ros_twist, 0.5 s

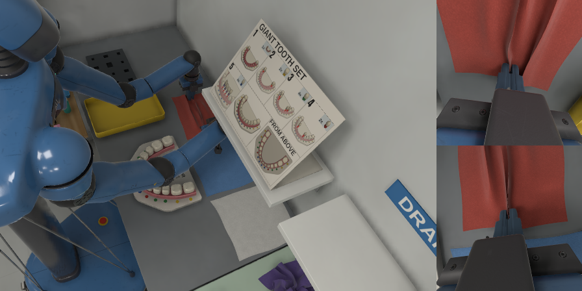R 601 154 20, -1 58 -82, 100 2 0, 4. L 605 364 14, 1 0 -100, -100 -2 -1, 3. Base. Camera 163 -695 1252, 30 50 -81, 92 -38 10

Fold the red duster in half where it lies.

right_twist: {linear: {x: -0.004, y: 0.001, z: 0.020}, angular: {x: 0.01, y: -0.22, z: 0.00}}
right_gripper: {position: 0.006}
left_twist: {linear: {x: -0.002, y: -0.006, z: 0.019}, angular: {x: 0.00, y: -0.19, z: 0.00}}
left_gripper: {position: 0.005}
cmd_vel: {linear: {x: 0.000, y: 0.000}, angular: {z: 0.000}}
